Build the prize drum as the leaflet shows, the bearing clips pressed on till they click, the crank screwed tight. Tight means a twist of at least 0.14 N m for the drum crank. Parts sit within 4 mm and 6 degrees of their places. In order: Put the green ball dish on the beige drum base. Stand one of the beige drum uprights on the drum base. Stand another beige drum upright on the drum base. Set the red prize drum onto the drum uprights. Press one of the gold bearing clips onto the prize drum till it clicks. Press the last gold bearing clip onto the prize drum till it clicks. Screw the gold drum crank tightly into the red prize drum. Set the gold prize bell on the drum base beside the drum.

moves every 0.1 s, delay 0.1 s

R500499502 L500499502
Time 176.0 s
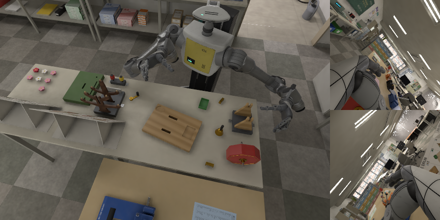C557 R493650400534493406406498466104t509490633i525612635m507613635r489613631e446719478 L629692364403498476476504597104t509510633i525388635m506387635r489387631e697748465

Li499500500m500502500
Li497500500m499521498r500511501
Li494500500m499547484r499545493
Li493500500m500559458r499563468
Lm501543454r500555443
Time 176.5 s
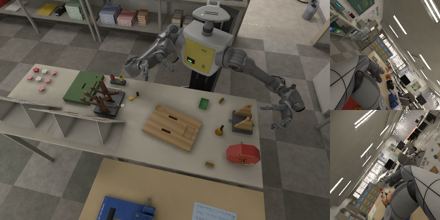C557 R493650400534493406406498466104t509490633i525612635m507613635r489613631e446719478 L629693364403498476476504597089t509510633i521388635m505423627r488417630e697748466

Li497500500m501518466r501526449
Lr501505472
Lm500501493r501500492
Lm500500495r501500498
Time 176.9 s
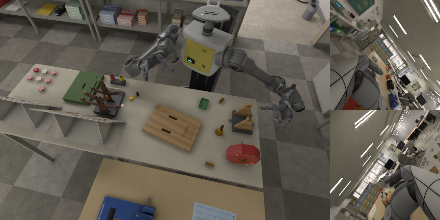C557 R493650400534493406406498466104t509490633i525612635m507613635r489613631e446719478 L629693364403498476476504597074t509510633i516388634m506453585r489457573e697748466

Ri499500500m500498500
Ri497500500m499479498r500489501
Ri494500500m498453484r499455493
Ri493500499m500441458r499437468
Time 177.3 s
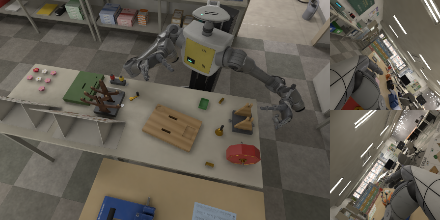C557 R493650400534493406406498466100t509490633i523612635m506600635r489606632e446719478 L629693364403498476476504597074t509510633i516388634m506453580r490457572e697748466

Rm501457454r500446443
Rm502482466r501474449
Rm501496486r501494475
Rm500499493r501499493
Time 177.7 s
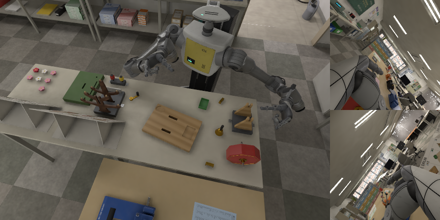C557 R493650400534493406406498466074t509490633i517612634m506547586r488543576e446719478 L629693364403498476476504597074t509510633i516388634m506453580r490457572e697748466

Rm500500495r501500497
hold
Rr500501498
L500498501
R499497502 L500496501
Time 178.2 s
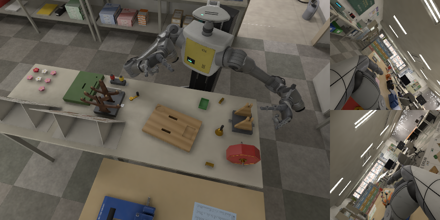C557 R493650400534493406406498466074t509490633i517612634m507547580r490543572e446719478 L629693364403498476476504597074t509510633i516388634m506453580r490457572e697748466

R499493502e500494500 L499493501e500494499
R500488502e500490500 L499489502e499490500
R500485502e501486500 L500485502e499486500
R500482501e500483500 L500481502e499483499
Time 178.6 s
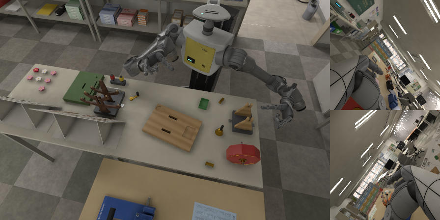C557 R493647400534493406406498466074t509490633i517612634m507547580r489544571e445716478 L629690364403498476476504597074t509510633i516388634m506453580r490457572e697745465

R500479501e500480500 L500478501e500479498
R500475502e501477499 L500475501e501477498
R500472502e501475497 L500472502e502474497
R500475502e501477498 L499474502e501476498
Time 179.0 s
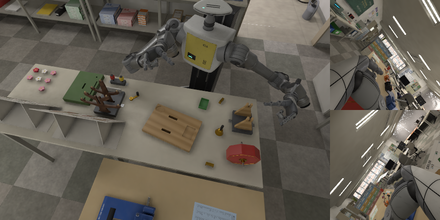C557 R493638400534493406406498466074t509490633i517612634m507547580r489544571e446708478 L629681364403498476476504597074t509510633i516388634m506453580r490457572e697736465

R500477502e500479500 L499477502e500478499
R499478502e500479500 L500478501e499479499
R499478502e500479500 L500478501e499479499
R500476502e500478499 L500476502e500478498
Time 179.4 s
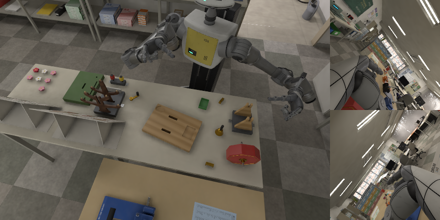C557 R493628400534493406406498466074t509490633i517612634m507547580r489544571e446697477 L629671364403498476476504597074t509510633i516388634m506453580r490457572e698726465

R500477502e501479499 L500477502e500479499
R500478502e500479500 L500477502e500479499
R500479502e500480500 L499478502e499479499
R500478502e500479500 L499477502e500478499
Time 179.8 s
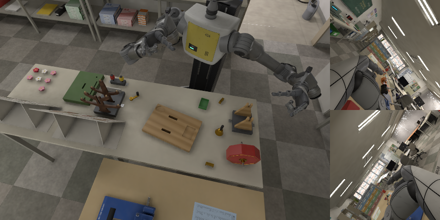C557 R493619400534493406406498466074t509490633i517612634m507547580r489544571e446688477 L629661364403498476476504597074t509510633i516388634m506453580r490457572e698717465

R499478502e500479500 L500478501e500479499
R499479502e500480500 L500479501e499480499
R500478502e501479500 L500477502e499479499
R500476502e501478499 L499476502e500478499
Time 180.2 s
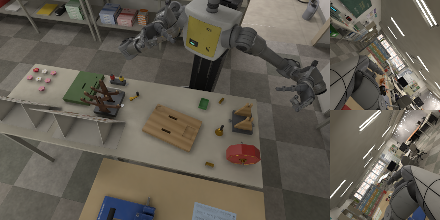C557 R493610400534493406406498466074t509490633i517612634m507547580r489544571e446679477 L629652364403498476476504597074t509510633i516388634m506453580r490457572e697708465

R500477502e500479499 L499477502e500479499
R500479502e500480500 L500479502e500480499
R500480502e500481500 L500479502e499481499
R499479502e500480500 L500478502e499480499
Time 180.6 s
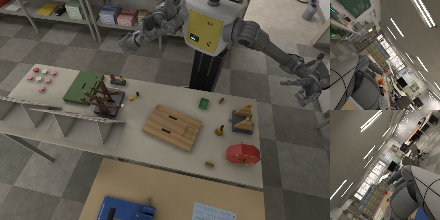C557 R493601400534493406406498466074t509490633i517612634m507547580r489544571e446670477 L629643364403498476476504597074t509510633i516388634m506453580r490457572e698698465

R499477502e500479500 L500477502e500478499
R500477502e501478499 L500477502e500478499
R500478502e501479499 L499478502e500479498
R500478502e500480499 L499478501e500480498
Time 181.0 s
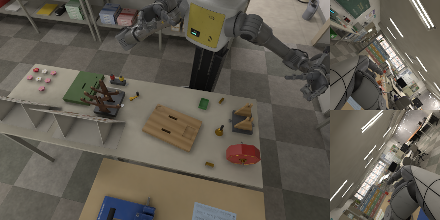C557 R493591400534493406406498466074t509490633i517612634m507547580r489544571e446661477 L629634364403498476476504597074t509510633i516388634m506453580r490457572e697689465

R499479502e500480500 L500479501e500480498
R499480502e500481500 L500479502e499481499
R500480502e500481500 L500479502e499481500
R500477503e501479499 L500477502e500478499
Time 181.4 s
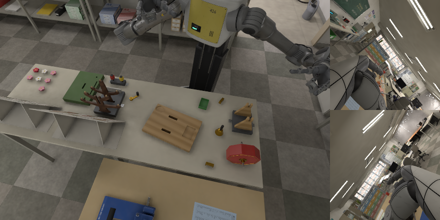C557 R493583400534493406406498466074t509490633i517612634m507547580r489544571e446652477 L629625364403498476476504597074t509510633i516388634m506453580r490457572e697681465

R500478503e501479499 L500478502e500479499
R500479502e500480500 L499479502e499480499
R500480502e500481501 L499480502e498481499
R499483502e500483502 L500482502e497483500
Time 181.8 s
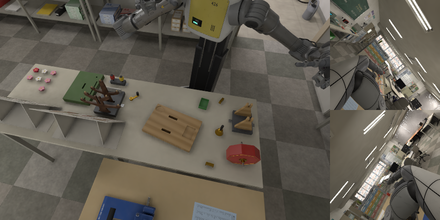C557 R493574400534493406406498466074t509490633i517612634m507547580r489544571e446643477 L629616364403498476476504597074t509510633i516388634m506453580r490457572e697672465

R499486502e500487501 L500486502e498486500
R500490502e500491500 L500490502e499491499
R500494502e500495500 L500494502e500495499
hold
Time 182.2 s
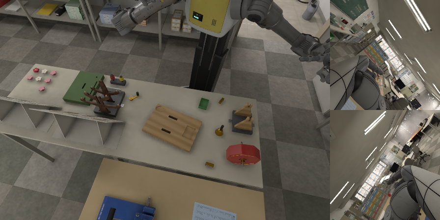C557 R493568400534493406406498466074t509490633i517612634m507547580r489544571e446637478 L629611364403498476476504597074t509510633i516388634m506453580r490457572e697666465

hold
hold
hold
hold
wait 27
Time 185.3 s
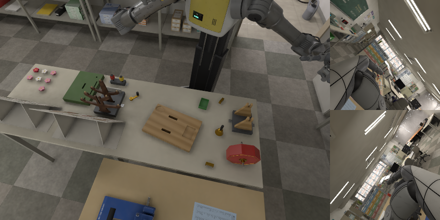C557 R493568400534493406406498466074t509490633i517612634m507547580r489544571e445636478 L629610364403498476476504597074t509510633i516388634m506453580r490457572e697665466

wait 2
R505510504502497501500t500504501i499492502
R511524507505493502500t501507501i499489502
R516537508508489504500t502510500i500487501e494520515
R519546508510485506500t502511500i500495500e490521522
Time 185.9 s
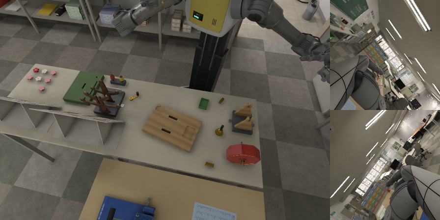C557 R496575401541498409409498459064t510495634i516603636m507547580r489544571e445640479 L629610364403498476476504597074t509510633i516388634m506453580r490457572e697665466

R522553508512481509500t501508500i500497500e486521528 L499498502
R523556509514479511500t501503500i500498500e484517531
R524557511515477513500t500503500i500496500e483510531
R525556513514475515500t501517500i501482500m500500498r500500498e483503530
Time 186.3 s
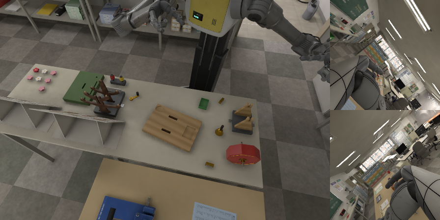C557 R507599404562521425423496436052t511504634i516598636m507547580r489544571e440649490 L629610364403498476476504597074t509510633i516388634m506453580r490457572e697665465

R526555514513475516500t500501500i500499500m500499500r500499500e482495527
R526553515512475517500r500500501
R527552516510474519500m500500501r500500501
R527550516508474520500 L500499502
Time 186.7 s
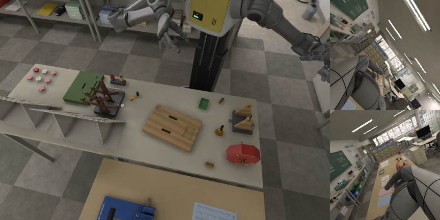C557 R519624411575549456452495412047t511507634i516595636m507547580r489543571e434648501 L629610364403498476476504597074t509510633i516388634m506453580r490457572e697665465

R526549515507475520500i500501500
R526549515505475520500
R527549515503475521500
R527549514501475521500
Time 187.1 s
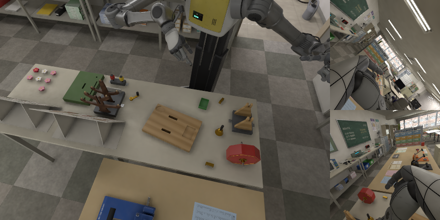C557 R531646418568573488489495401050t511506634i516596636m507547580r489543571e432642501 L629610364403498476476504597074t509510633i516388634m506453580r490457572e697665465

R527549513499475521500e510489476
R528549513497475521500e513491473
R528550514495475520500
R528551515493475519500
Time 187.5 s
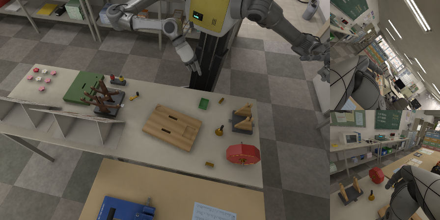C557 R542669424542590507527495404050t511506634i516596636m507547580r489543571e436639491 L629610364403498476476504597074t509510633i516388634m506453580r490457572e697665465

R529552516491476519500
R529554516490476518500
R530556517488476516500
R530558517487476515500e530527483
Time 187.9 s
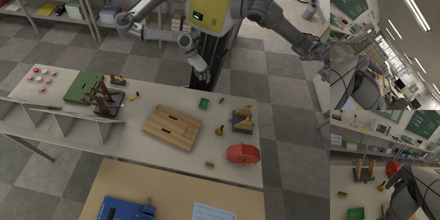C557 R553693429514599505561496421050t511506634i516596636m507547580r489543571e446644480 L629610364403498476476504597074t509510633i516388634m506453580r490457572e697665465

R529559517486478513500e530530488
R527559516486479511500
R522556514488482508500
R517552510490486506500
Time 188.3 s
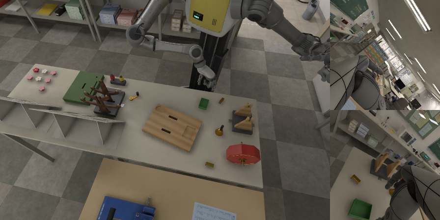C557 R565718435495599487584497446050t511506634i516596636m507547580r489543571e459657475 L629610364403498476476504597074t509510633i516388634m506453580r490457572e697665465

R511543505492489504500
R505532501494492503500
R501517500496496501500
hold
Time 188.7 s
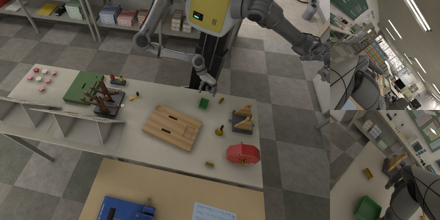C557 R569735436492597475591497460050t511506634i516596636m507547580r489543571e466668478 L629610364403498476476504597074t509510633i516388634m506453580r490457572e697665465

R499500501
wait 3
R500499502
R500498502
hold
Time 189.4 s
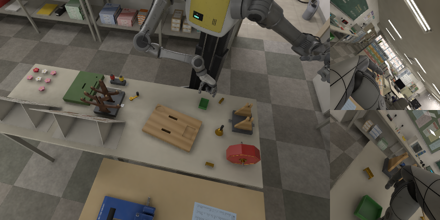C557 R569736436492596475591497460050t511506634i516596636m507547580r489543571e466670479 L629610364403498476476504597074t509510633i516388634m506453580r490457572e697665465

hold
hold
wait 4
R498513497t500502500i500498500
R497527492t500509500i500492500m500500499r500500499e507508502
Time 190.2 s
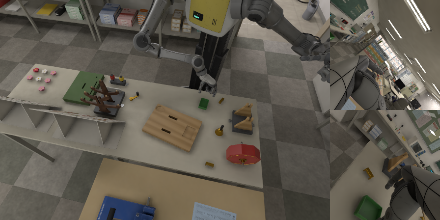C557 R569736435493596475591496460050t511506634i516596636m507547580r489543571e466670479 L629610364403498476476504597074t509510633i516388634m506453580r490457572e697665465

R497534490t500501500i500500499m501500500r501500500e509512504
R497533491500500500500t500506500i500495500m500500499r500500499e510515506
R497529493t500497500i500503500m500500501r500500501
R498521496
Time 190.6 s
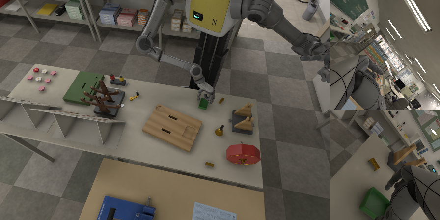C557 R567750431492597475591497460043t512511634i516592635m507547580r489543571e469675481 L629610364403498476476504597074t509510633i516388634m506453580r490457572e697665465

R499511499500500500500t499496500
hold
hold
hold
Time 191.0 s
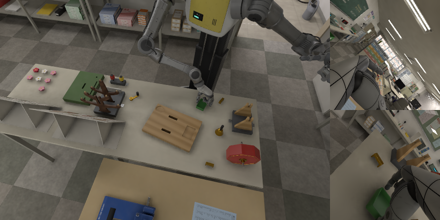C557 R567755430492597475591497460048t511507634i516594636m507547581r489543572e471677482 L629610364403498476476504597074t509510633i516388634m506453580r490457572e697665465

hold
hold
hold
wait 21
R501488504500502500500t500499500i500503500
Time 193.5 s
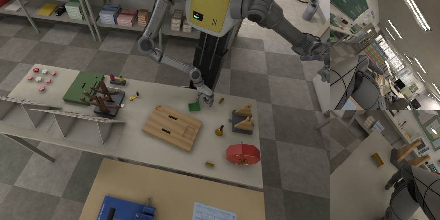C557 R567755430492597475591497460048t511507634i516594636m507547581r489543572e471677482 L629610364403498476476504597074t509510633i516388634m506453580r490457572e697665465

R501476506500505500500
R498470504500513500500i500502500
R494470501500523500500
R489474496500529500500
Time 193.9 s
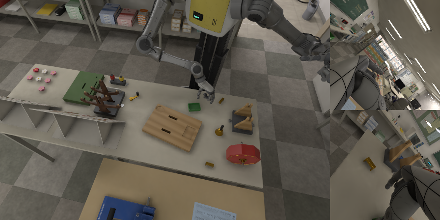C557 R566745431489597477585497447050t511506634i516597636m507547581r489543572e469677483 L629610364403498476476504597074t509510633i516388634m506453580r490457572e697665465

R485478491499531500500e511518512
R484481489499532501500e516517509
R483482488499532501500e520516507
R483484489500530501500e520514504
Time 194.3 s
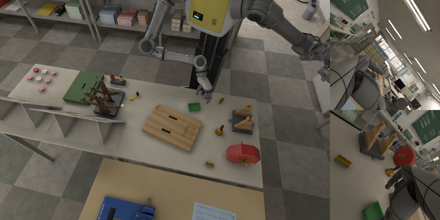C557 R560736427481597484553497415050t511506634i516597636m507547581r489543572e473685489 L629610364403498476476504597074t509510633i516388634m506453580r490457572e697665465

R483489490500526501500e519512502
R486500492499521501500e517512503
R490510495499516501500e516511505
R495509498499510501500e511507503
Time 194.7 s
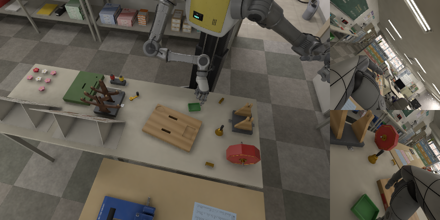C557 R553733423476597492520497402050t511506634i516597636m507547581r489543572e479690491 L629610364403498476476504597074t509510633i516388634m506453580r490457572e697665465

hold
hold
hold
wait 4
R500514501500501500500t500499500
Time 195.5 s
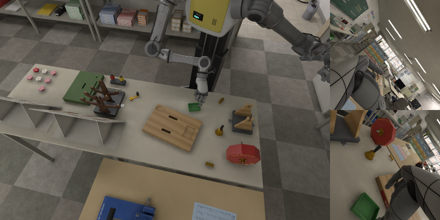C557 R552735423475597493515496401050t511506634i516597636m507547581r489543572e482692492 L629610364403498476476504597074t509510633i516388634m506453580r490457572e697665465

R499528500t499500500i500499500
R497534499500502500500t500510500i500489500m500500498r500500498
R495534500500503500500t500500499i500499500m500500499r500500499e505506506
R494528500t500505500i500495500
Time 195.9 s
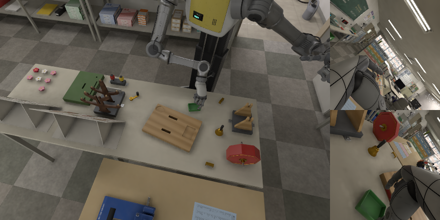C557 R552745422475597494513497401047t511507634i516594636m507547580r489543571e484695495 L629610364403498476476504597074t509510633i516388634m506453580r490457572e697665465

R494520500500501500500t499496500i500505500m500500501r500500501
R496511501
Ri500503500
R500500501
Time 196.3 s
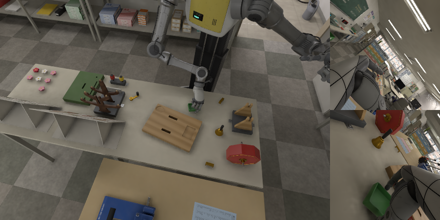C557 R550755422474597495511497401046t512508634i516594636m507547580r489543571e485696496 L629610364403498476476504597074t509510633i516388634m506453580r490457572e697665465

hold
R500499501
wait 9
Rt500501500i500498500
Rt500503500i500496500
hold
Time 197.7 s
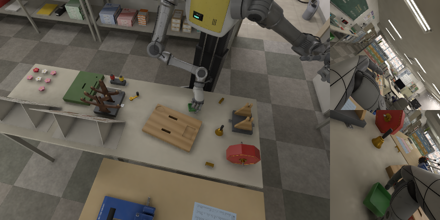C557 R550755422475597495511497401047t511507634i516594636m507547580r489543571e485696497 L629610364403498476476504597074t509510633i516388634m506453580r490457572e697665465

Ri500496500
Rt500502500i500496500
Rt500502500i500496500
Ri500496500
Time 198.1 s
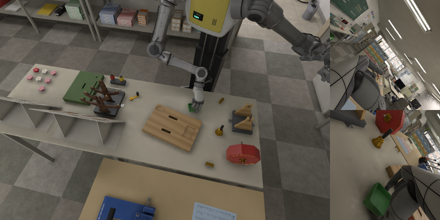C557 R550755422475597495511497401041t512510634i516588636m507547580r489543571e485696497 L629610364403498476476504597074t509510633i516388634m506453580r490457572e697665465

Rt500502500i500495500
Ri500495500
Rt500502500i500495500
Ri500494500
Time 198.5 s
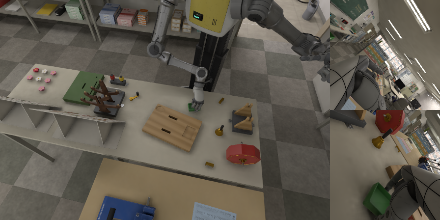C557 R550755422475597495511497401037t512512634i516583636m507547580r489543571e485696497 L629610364403498476476504597074t509510633i516388634m506453580r490457572e697665465

Rt500498500i500499500
Rt500504500i501493499m500500499r500500499
Rt500512499i501488498m500500496r500500497
Rt501518498i502483496
Rt501518498i501485497m500500497r500500497
